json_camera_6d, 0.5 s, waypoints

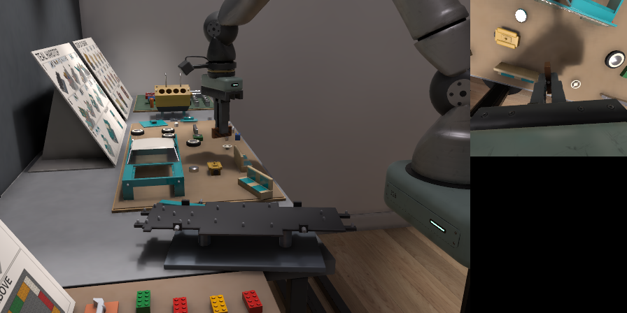R -32 -69 1011, 0 95 30, -55 -25 80, 8. Base. Camera 323, 0 -95 -30
{"arm": {"position": [-0.032, -0.069, 1.011], "rotation": [-0.838, 0.163, -0.521, -0.546, -0.251, 0.799], "gripper": 0.008}, "base": [0.000, 0.000, 0.000]}

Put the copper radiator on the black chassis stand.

{"arm": {"position": [-0.065, -0.033, 0.820], "rotation": [-0.511, 0.261, -0.819, -0.860, -0.157, 0.486], "gripper": 0.000}, "base": [0.000, 0.000, 0.000]}
